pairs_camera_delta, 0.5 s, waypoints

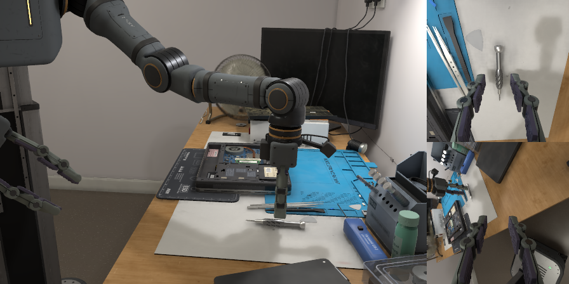R -212 63 538, 66 57 49, -44 82 -35, 36. L 141 130 834, 0 95 30, -19 30 -94, 42. Camera 427, 0 -95 -30

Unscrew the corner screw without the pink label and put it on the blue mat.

R: position x=+0 y=+0 z=+0 | L: position x=+1 y=+32 z=+10 rotation rx=+0.0 ry=-0.1 rz=-0.4
